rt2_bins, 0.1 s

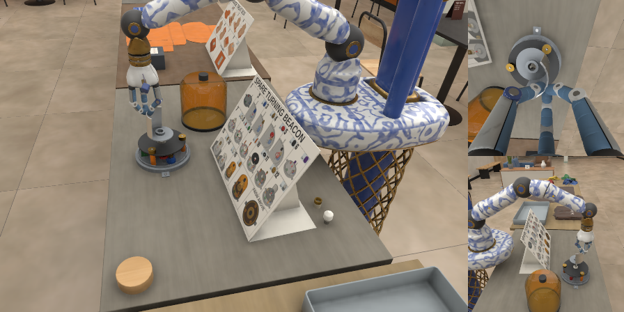R 660 -14 179, 0 1 -100, 90 -43 -1, 0, tips 0 -9 147, 3 4 144, -3 4 145. Base. Camera 635 951 722, -20 -77 -60, -97 22 4

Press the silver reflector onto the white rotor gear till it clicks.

0 128 128 128 128 128 128 244 128 128 128 128 128 128 128 128 128 129 119 128
